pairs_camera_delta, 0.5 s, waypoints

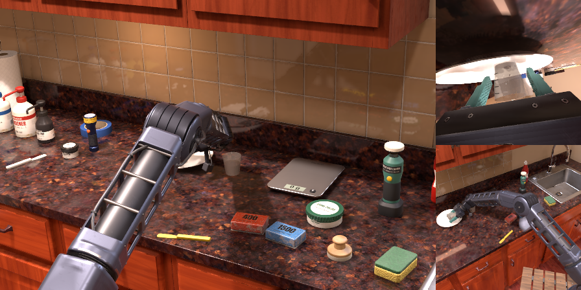R -122 27 2225, -54 29 79, -72 31 -62, 72. Camera 947, -5 -91 -40

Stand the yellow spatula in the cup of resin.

position x=+7 y=-14 z=-16 rotation rx=-2.9 ry=+1.3 rz=-2.6
